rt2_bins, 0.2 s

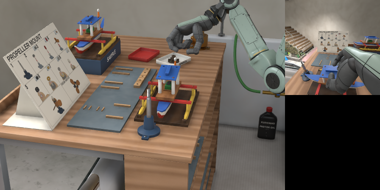R 524 -18 219, 0 60 -80, 100 6 5, 15, tips 22 33 129, 23 81 131, 8 52 89, -13 48 80. Base. Camera -31 1499 804, 39 -82 -42, -91 -42 -1

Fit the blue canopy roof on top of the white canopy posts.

0 128 128 129 128 128 128 221 128 128 128 128 128 128 128 128 128 128 128 128 128 128 128
